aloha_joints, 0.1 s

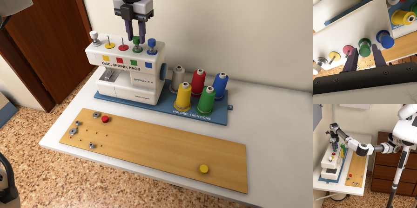R joints -63 103 84 87 -102 -96 -33, 768 173 281, 0 0 -100, 12 -99 0, 35. Torso joints 656. Base. Camera 342 -194 588, 54 37 -76, 55 -83 -1
[-1.097, 1.793, 1.473, 1.524, -1.786, -1.678, -0.569, 0.32, 0.656, 0.000, 0.000, 0.000]

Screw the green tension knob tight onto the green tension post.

[-1.099, 1.824, 1.504, 1.521, -1.819, -1.651, -1.102, 0.32, 0.655, 0.000, 0.000, 0.000]
